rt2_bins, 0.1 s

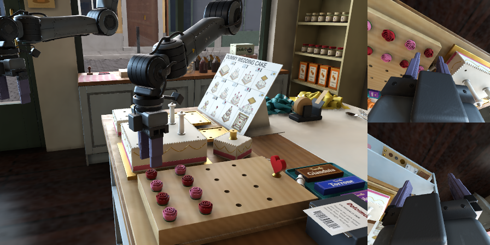R 508 -332 946, 0 0 -100, 0 -100 0, 94. L 534 200 866, 0 0 -100, -48 -88 0, 44. Base. Camera 1091 589 1182, -84 -45 -32, -47 88 0

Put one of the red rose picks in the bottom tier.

0 128 128 128 128 128 128 0 128 128 125 128 128 128 136 128 128 128
